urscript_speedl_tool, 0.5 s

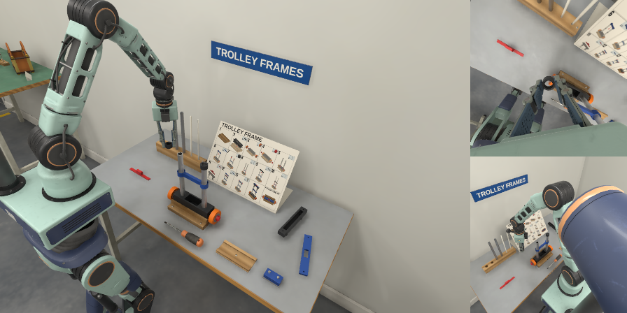R -243 701 1027, 1 100 2, 98 -1 20, 28. Base. Camera 974, 3 60 80, 100 -6 0

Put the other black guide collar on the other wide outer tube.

speedl(in_tool([-0.193, 0.076, -0.135, 0.00, 0.00, 0.00]), a=5)
rq_move(223)
set_base([0.000, 0.000, 0.000])
